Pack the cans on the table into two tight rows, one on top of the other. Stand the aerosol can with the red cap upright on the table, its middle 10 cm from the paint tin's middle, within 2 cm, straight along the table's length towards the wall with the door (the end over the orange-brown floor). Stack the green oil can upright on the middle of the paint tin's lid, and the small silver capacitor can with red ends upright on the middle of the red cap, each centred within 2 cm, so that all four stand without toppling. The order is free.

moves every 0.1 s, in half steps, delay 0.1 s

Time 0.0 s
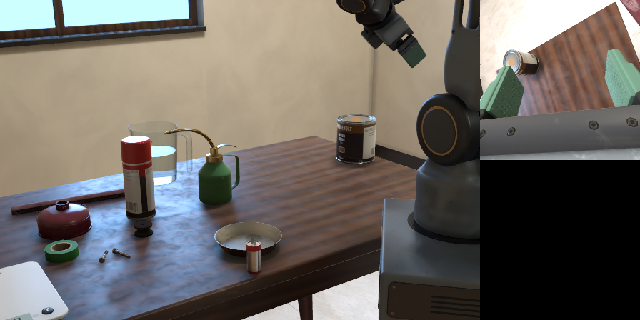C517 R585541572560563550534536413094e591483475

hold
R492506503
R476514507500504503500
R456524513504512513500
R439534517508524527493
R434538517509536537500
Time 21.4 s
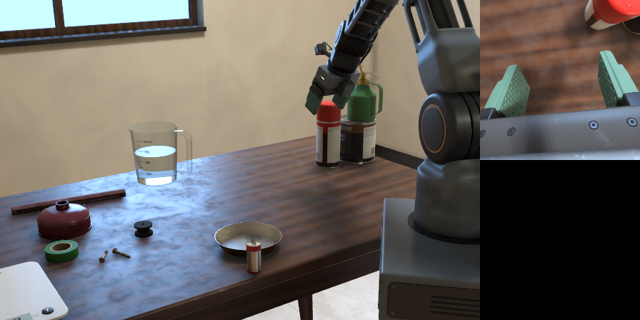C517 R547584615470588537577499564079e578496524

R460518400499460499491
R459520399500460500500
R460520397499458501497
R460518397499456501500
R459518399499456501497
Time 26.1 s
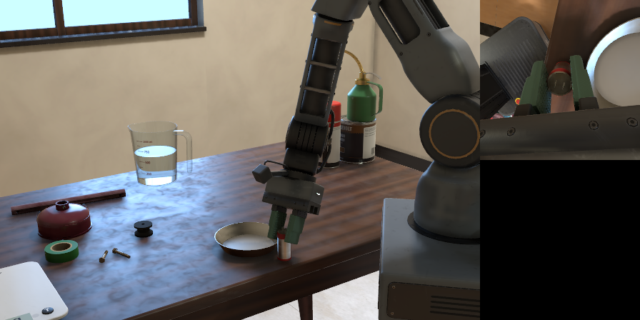C517 R517618506474588461416500555025e555494506

R508440530500508500500
R511442547500516500500
R514446561500526500500
R517454575500536500500
R518460585500546500500
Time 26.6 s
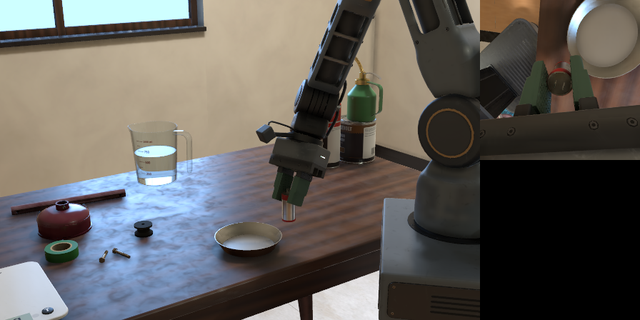C517 R520602520467588467429500570025e569487502

R518468587500550500500
R520472589500552500500
R521474590500552500500
R523476592500552500500
R523476594501552499500
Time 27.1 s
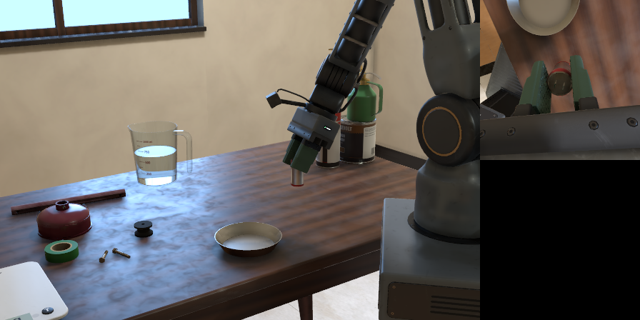C517 R526594545455588486470500595025e576486503

R523474597501552499500
R524472599500552500500
R526472603500550500500
R526472603501548499500
R527470601501546499500
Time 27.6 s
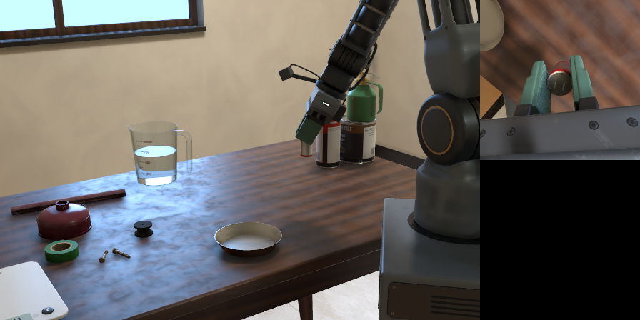C517 R533587572454588508518500598025e579487507

R527470601500546500500
R527472601500544500500
R527472601501542499500
R527470601503542500500
R527470601501540501500
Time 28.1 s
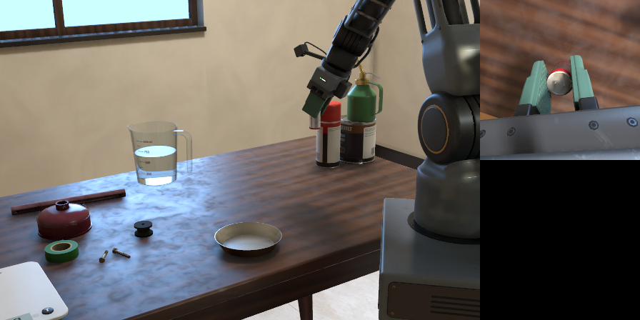C517 R541578600461588526556500583025e579491516

R527472601500540500500
R527472601501542499500
R528472600501542499500
R530472601500540500500
R528474600500536500500
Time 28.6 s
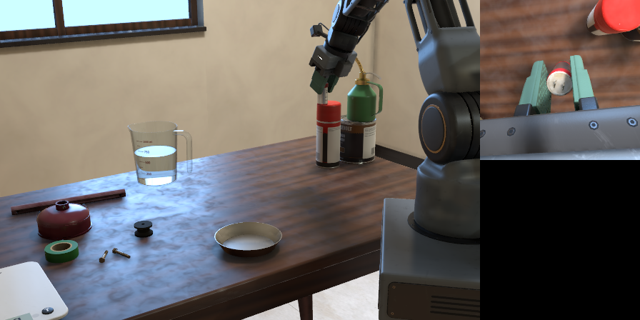C517 R549571628474589538583501555025e578499529

R526484594503526500500
R521496585503518500500
R515508565
R509516542
R506512520
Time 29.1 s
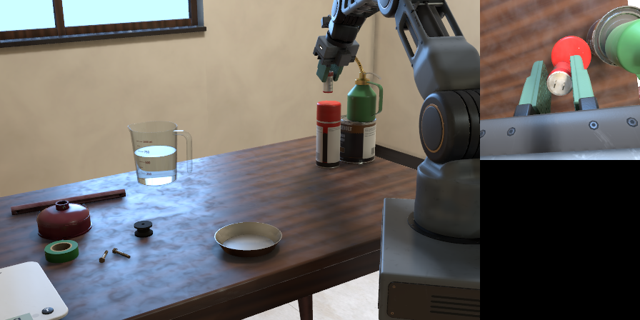C517 R554570648480588542591500542025e578513543

R500506506500500500500
hold
R499500499
R500502500
R501514504
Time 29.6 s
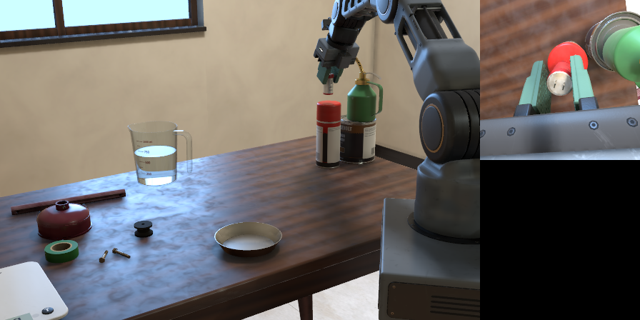C517 R554571648480588542591500542025e578514544

R503528508
R503530508
R501524504500500500525
R500512503
hold
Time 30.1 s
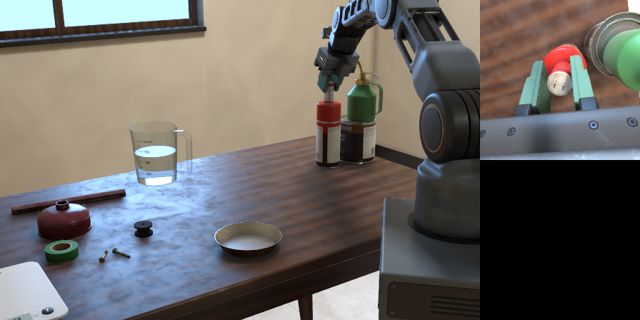C517 R555577650480588542591500542025e578517546

hold
hold
hold
hold
hold
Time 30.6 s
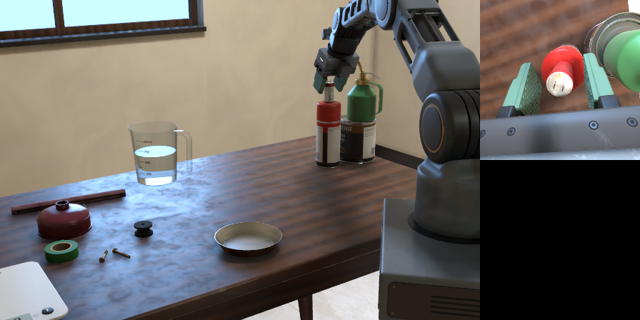C517 R555577650480588542591500542050e578517546

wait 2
R504484490
R508466480
R514442471
R515426467500500500540
R514414469500500500540
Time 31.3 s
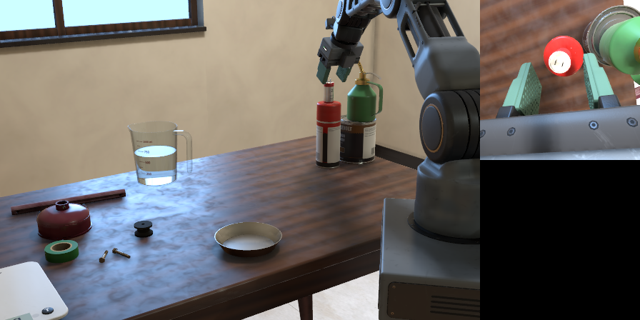C517 R557566645480588543591500542050e580509540

R511414474500500500540
R508430483499500499540
R506448491499500499535
R501472499
hold
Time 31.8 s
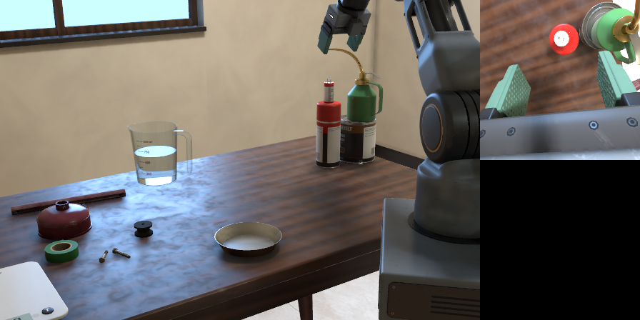C517 R559549641480588542591500542086e581504535

hold
hold
hold
hold
hold
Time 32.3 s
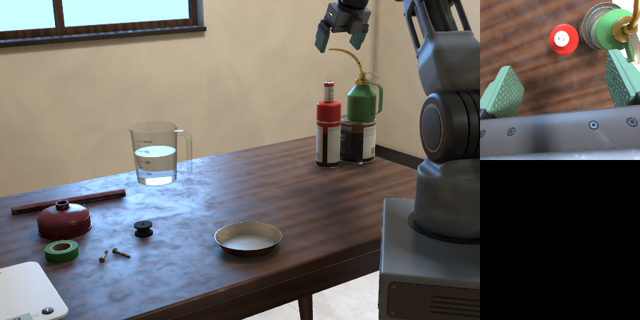C517 R559549641480588542591500542094e581504535

hold
hold
hold
hold
hold
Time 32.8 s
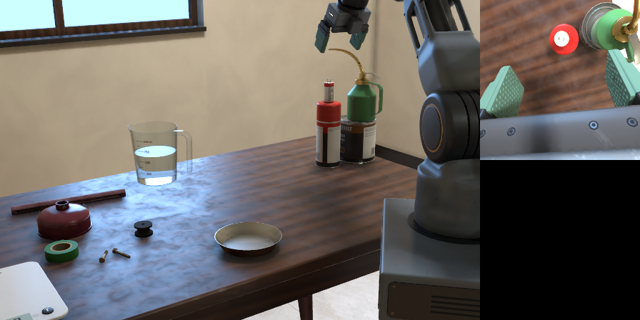C517 R559549641480588542591500542094e581504535

done
